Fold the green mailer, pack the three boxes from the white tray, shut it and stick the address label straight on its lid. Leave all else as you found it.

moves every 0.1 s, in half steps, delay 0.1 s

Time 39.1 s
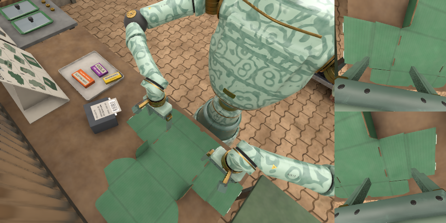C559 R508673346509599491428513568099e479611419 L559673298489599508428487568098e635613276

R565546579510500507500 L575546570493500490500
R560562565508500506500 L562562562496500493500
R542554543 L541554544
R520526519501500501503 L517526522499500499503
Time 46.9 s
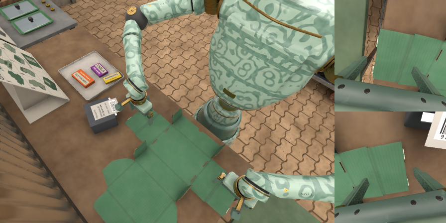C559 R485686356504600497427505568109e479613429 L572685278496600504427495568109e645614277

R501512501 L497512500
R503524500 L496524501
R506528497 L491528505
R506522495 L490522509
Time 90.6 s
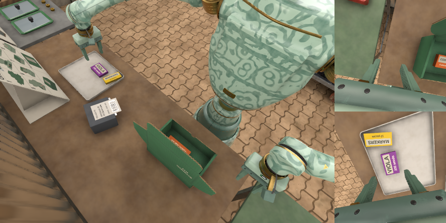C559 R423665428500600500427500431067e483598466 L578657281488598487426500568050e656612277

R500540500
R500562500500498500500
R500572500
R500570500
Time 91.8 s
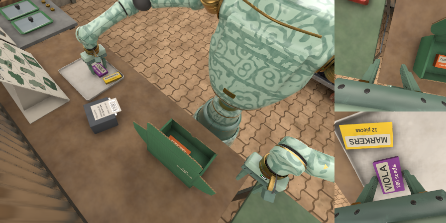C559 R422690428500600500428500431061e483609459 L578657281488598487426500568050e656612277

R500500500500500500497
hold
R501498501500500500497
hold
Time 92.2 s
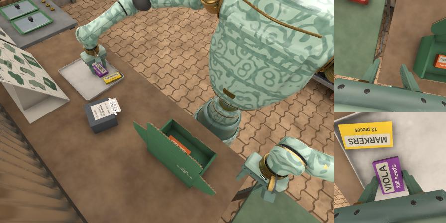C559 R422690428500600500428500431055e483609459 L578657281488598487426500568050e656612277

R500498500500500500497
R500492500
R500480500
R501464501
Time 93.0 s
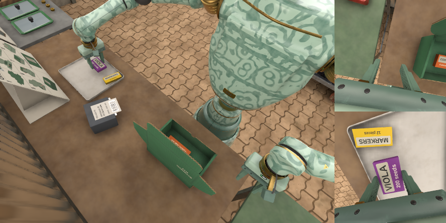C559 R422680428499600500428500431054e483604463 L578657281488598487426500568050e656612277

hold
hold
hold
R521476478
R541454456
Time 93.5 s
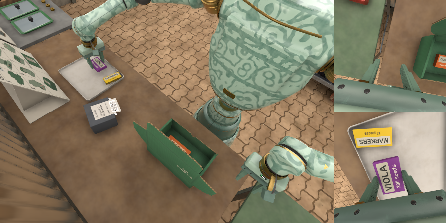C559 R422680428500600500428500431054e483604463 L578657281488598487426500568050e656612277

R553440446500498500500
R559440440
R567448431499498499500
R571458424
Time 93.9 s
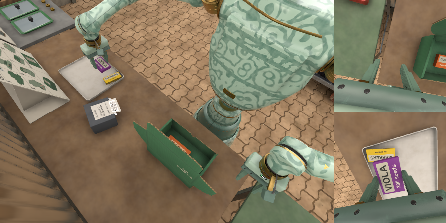C559 R434667416499600500428499430054e484598467 L578657281488598487426500567050e656612277

R580470416500498497500
R583480410500496497500
R588488406
R589492405500496500500e482516451
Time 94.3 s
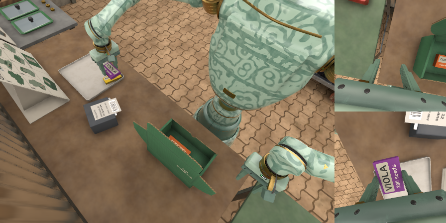C559 R449662400500600500430500429054e482600464 L578657281488598487426500567050e656612277

R592492405500496500500
R593490403
R592492402499496499500
R592492402
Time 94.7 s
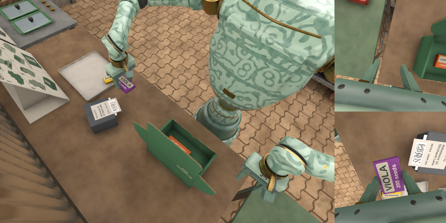C559 R468660380500600500431500427054e479604451 L578657281488598487426500567050e656612277

R593492403500496500500
R593492403
R592494405500498500500
R590498406499498499500
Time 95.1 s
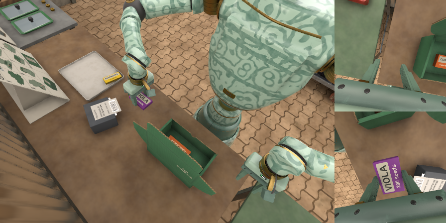C559 R490659356499600500433500426054e477608424 L578657281488598487426500567050e656612277

R589502410499498499500
R589504413499498499500
R587508417
R583512421e546516409
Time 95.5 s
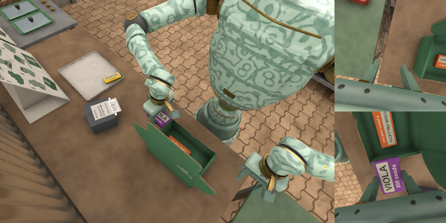C559 R507659339500600500434500425054e481609407 L578657281488598487426500567050e656612277

R570526428499498501500
R556546437
R537566455
R518578472499500499500
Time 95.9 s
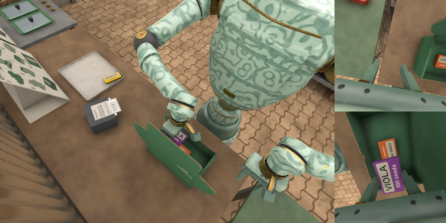C559 R522665324499600500435500424054e492613389 L578657281488598487426500567050e656612277

R506574489
R499564499
R497550503
R499536501
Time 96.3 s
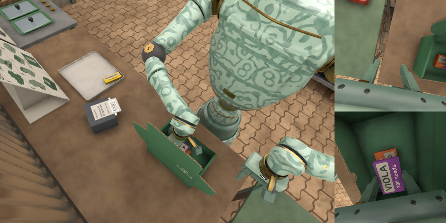C559 R525681320500600500435500424054e499623387 L578657281488598487426500568050e656612277

R499522501
R500512503500500500515
hold
hold
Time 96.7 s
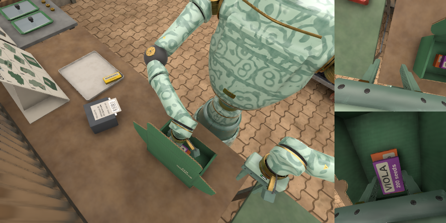C559 R525686320500600500435500424059e500625388 L578657281488598487426500568050e656612277

hold
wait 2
R500462500
R499424501
R495404507
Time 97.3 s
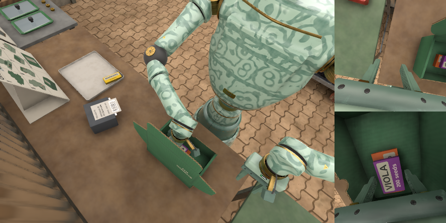C559 R524681320500600500435500424069e497621387 L578657281488598487426500568050e656612277

R491404517500500500497
R470420541500498500500
R446442566500494500500
R427464580501492499497e447484584
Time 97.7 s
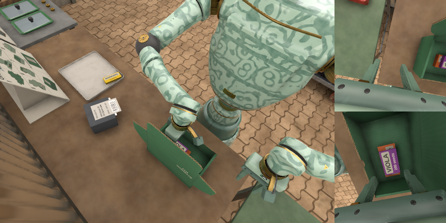C559 R522664324499600499435499424066e491612390 L578657281488598487426500568050e656612277

R416480586501488499500
R411490590501484499497
R410494594503478500500
R410496597503470500497
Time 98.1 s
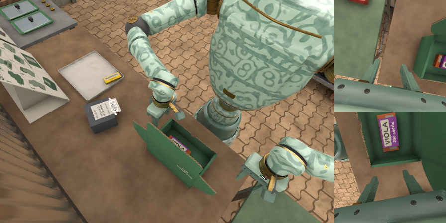C559 R505659341500600499442499418060e481610410 L578657281488598487426500568050e656612277

R411496601501460499500
R412498602500452500497
R415500603500446500500
R416500601500444500500
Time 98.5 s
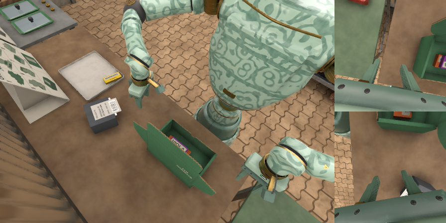C559 R486658362500600499467499406054e477608434 L578657281488598487426500568050e656612277

R418500600501444501500
R421500597501444501500
R422502596500446500500
R425504593500450500500
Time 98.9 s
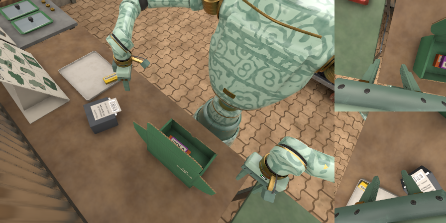C559 R468658383500600500507500400054e480604455 L578657281488598487426500568050e656612277

R427508589500454500500
R431516582500460500500
R436522578501466501500
R442526573501472501500
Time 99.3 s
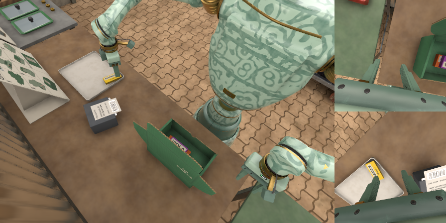C559 R452660402501600500540499408054e484599467 L578657281488598487426500568050e656612277

R448524564499478501500
R469514540499486501500
hold
R500500500
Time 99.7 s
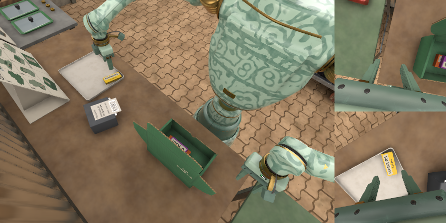C559 R442665415500600499554499416054e486597471 L578657281488598487426500568050e656612277

hold
R499504499500500500497
R489526491
R479552486
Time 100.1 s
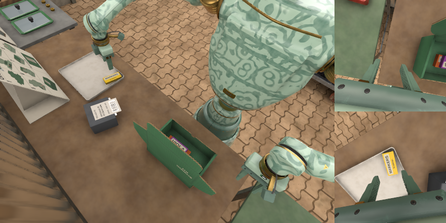C559 R441666415500600499555500416051e485599470 L578657281488598487426500568050e656612277

R482568489501498501500
R494572497
R501566501
R501556501
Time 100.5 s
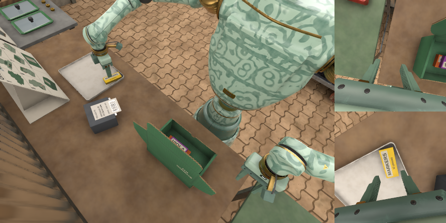C559 R438681413500600500555500417051e485606465 L578657281488598487426500568050e656612277

R500544500
R500532500500500500497
R501518501
R503508500500500500497
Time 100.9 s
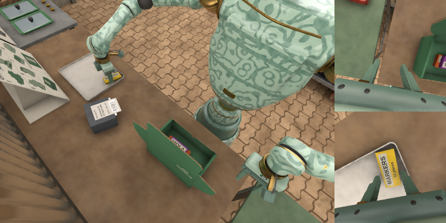C559 R438689413500600500555500417048e485610463 L578657281488598487426500568050e656612277

R500504500
R500502500500500500497
hold
R501498501500500500497
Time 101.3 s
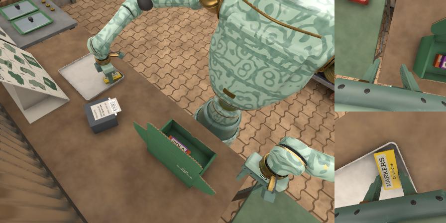C559 R438690413500600500555500417042e485610463 L578657281488598487426500568050e656612277

hold
R500500500500500500497
R500500500
R500496500
R500486500
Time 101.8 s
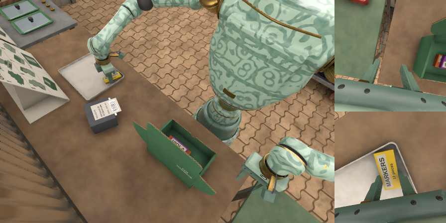C559 R438690413500600500555500417039e485610463 L578657281488598487426500568050e656612277

R500472500
R500454500
R500444500
R501460501
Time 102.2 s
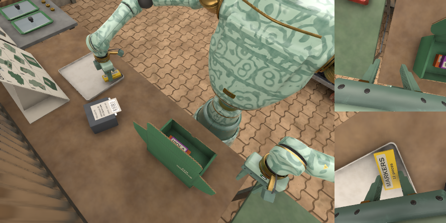C559 R438683413500600500555500417039e485606465 L578657281488598487426500568050e656612277

R501484501
hold
hold
hold
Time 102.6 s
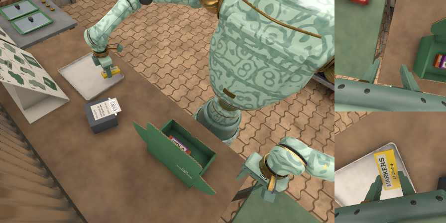C559 R438680413500600500555500417039e485605466 L578657281488598487426500568050e656612277

hold
R519474480500510500500
R537446458500520500500
R550432446501524501500
R558436439500528500500
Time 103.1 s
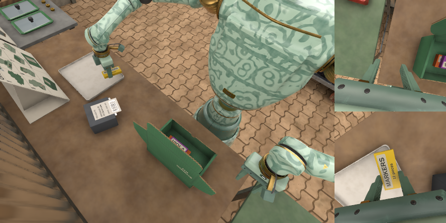C559 R443673407500600500547500412039e484603466 L578657281488598487426500568050e656612277

R565448429500536500500
R574462418500542500500
R582476409500548500500
R585484406500550497500
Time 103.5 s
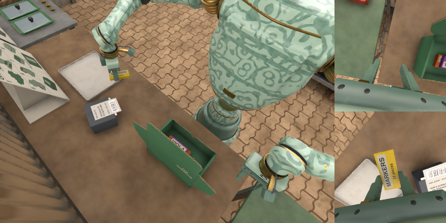C559 R456663394499600500526500403039e482604461 L578657281488598487426500567050e656612277

R588488403500554497500
R589490402500556500500
R591492401500556500500
R591490401500556500500
